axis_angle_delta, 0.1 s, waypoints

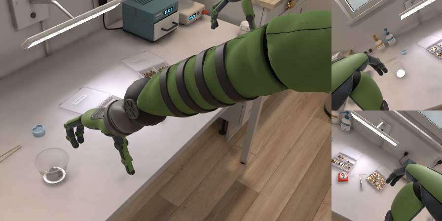R 688 -211 1048, 0 0 -100, 100 0 0, 118, tips 15 -28 141, 23 110 144, 6 110 144. L 675 373 991, 9 -5 -100, -99 -11 -8, 118, tips 15 27 141, 23 -110 144, 6 -110 144. Camera 247 773 1585, 44 -64 -63, -80 -60 4

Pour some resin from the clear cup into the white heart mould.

right position: 0.0 0.0 0.0
left position: 8.0 2.6 -2.4; rotation: -0.55 -0.62 0.55 15.6
